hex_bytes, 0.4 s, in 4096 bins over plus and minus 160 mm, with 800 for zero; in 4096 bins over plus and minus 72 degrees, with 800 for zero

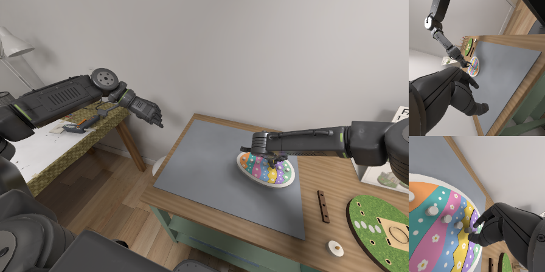R 283 517 356, 29 93 -21, 63 -2 78, 6, tips 13 26 105, 13 54 106, 5 37 60, -8 34 53, -18 33 48. L -182 376 438, 22 92 32, -88 5 47, 24, tips 13 -14 105, 13 -65 106, 5 -37 62, -8 -33 55, -18 -33 50. Base. Camera 562, 0 71 71, 100 0 0

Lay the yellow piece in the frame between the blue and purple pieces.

3EF80F68579E7F07308998026F88027F48F880180180081E8017FF81580680080E800800800800800800B20800800800800800800800800800800800800800800800800800800
